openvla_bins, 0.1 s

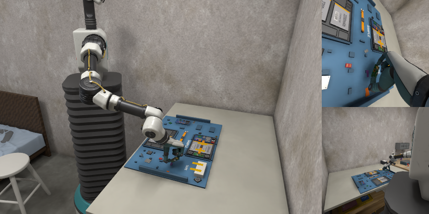R 63 248 1033, 12 96 24, 81 -23 55, 26, tips 16 19 107, 16 74 107, 6 45 63, -10 42 56, -22 41 51. Base. Camera 682, 0 -91 -40

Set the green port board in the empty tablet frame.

125 126 127 128 128 127 29 128 128 128 128 128 128 128 128 128 128 128 128 128 128 128 114 131 128
